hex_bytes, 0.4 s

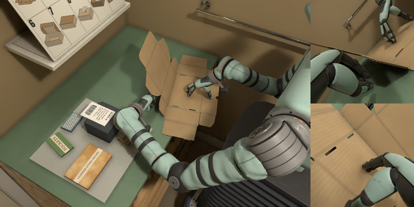R 226 857 751, 7 100 -1, -97 7 25, 81, tips 13 -10 103, 17 88 105, 3 90 105. L 10 841 679, 27 84 47, -38 54 -75, 6, tips 13 -30 104, 18 -48 105, 4 -49 105. Base. Camera 1695, 2 77 63, 100 -3 0

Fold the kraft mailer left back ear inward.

8008008008008008001CA800800800800800800800800800ABD88C8718577637B3EDD800800800800800800800800800800800800
